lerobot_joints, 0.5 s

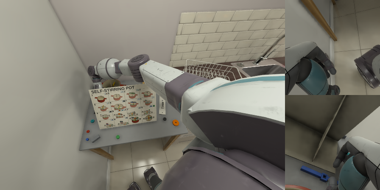R joints 81 14 -99 43 124 -92 -120, 693 -70 844, -13 -1 -99, -82 56 10, 15, tips 24 34 133, 26 83 135, 9 55 93. L joints -37 18 -9 114 2 -55 19, 79 221 561, -45 -1 -89, -89 0 45, 30, tips 21 -33 153, 30 -83 154, 6 -83 155. Torso joints 558. Base. Head -36 51. Camera 103 -44 1533, 51 -37 -78, -59 -81 0
{"right_j1.pos": 81.0, "right_j2.pos": 14.2, "right_j3.pos": -99.2, "right_j4.pos": 43.1, "right_j5.pos": 123.8, "right_j6.pos": -92.5, "right_j7.pos": -120.0, "right_grip.pos": 12, "right_thumb_x.pos": 24.0, "right_thumb_y.pos": 33.9, "right_thumb_z.pos": 133.3, "right_index_x.pos": 25.6, "right_index_y.pos": 83.0, "right_index_z.pos": 134.9, "right_middle_x.pos": 8.8, "right_middle_y.pos": 54.6, "right_middle_z.pos": 92.6, "left_j1.pos": -37.3, "left_j2.pos": 17.7, "left_j3.pos": -9.2, "left_j4.pos": 113.7, "left_j5.pos": 2.3, "left_j6.pos": -55.0, "left_j7.pos": 19.0, "left_grip.pos": 25, "left_thumb_x.pos": 21.0, "left_thumb_y.pos": -33.1, "left_thumb_z.pos": 152.9, "left_index_x.pos": 29.6, "left_index_y.pos": -82.9, "left_index_z.pos": 154.4, "left_middle_x.pos": 6.0, "left_middle_y.pos": -83.3, "left_middle_z.pos": 154.9, "t1.pos": 558.4, "forward.pos": 0.0, "left.pos": 0.0, "turn_left.pos": 0.0, "pan.pos": -36.0, "tilt.pos": 51.0}

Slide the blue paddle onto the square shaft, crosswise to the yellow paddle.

{"right_j1.pos": 77.8, "right_j2.pos": 12.7, "right_j3.pos": -98.6, "right_j4.pos": 39.1, "right_j5.pos": 122.0, "right_j6.pos": -91.7, "right_j7.pos": -122.3, "right_grip.pos": 12, "right_thumb_x.pos": 23.8, "right_thumb_y.pos": 33.3, "right_thumb_z.pos": 133.3, "right_index_x.pos": 25.6, "right_index_y.pos": 83.0, "right_index_z.pos": 134.9, "right_middle_x.pos": 8.8, "right_middle_y.pos": 54.6, "right_middle_z.pos": 92.7, "left_j1.pos": -37.3, "left_j2.pos": 17.7, "left_j3.pos": -9.3, "left_j4.pos": 113.7, "left_j5.pos": 2.3, "left_j6.pos": -55.0, "left_j7.pos": 19.0, "left_grip.pos": 25, "left_thumb_x.pos": 21.0, "left_thumb_y.pos": -32.9, "left_thumb_z.pos": 153.0, "left_index_x.pos": 29.6, "left_index_y.pos": -83.6, "left_index_z.pos": 154.6, "left_middle_x.pos": 6.0, "left_middle_y.pos": -83.1, "left_middle_z.pos": 155.3, "t1.pos": 558.3, "forward.pos": -0.1, "left.pos": 0.0, "turn_left.pos": 0.0, "pan.pos": -36.0, "tilt.pos": 51.0}
